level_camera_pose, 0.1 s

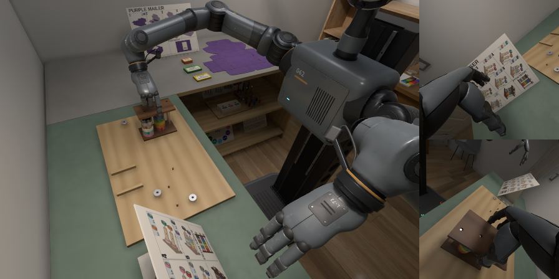R -192 518 680, -2 100 1, 46 2 -89, 51, tips 16 1 123, 28 93 125, 6 45 63, -14 42 57. L 158 391 152, 0 100 0, 90 0 44, 96, tips 17 13 122, 29 -106 123, 6 -107 125, -18 -107 121. Base. Camera 660, 4 71 70, 100 -5 0
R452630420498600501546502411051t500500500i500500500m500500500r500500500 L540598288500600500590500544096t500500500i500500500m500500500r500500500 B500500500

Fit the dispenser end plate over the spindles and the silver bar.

R452630420498600501546502411036t501511500i499489501r500499501
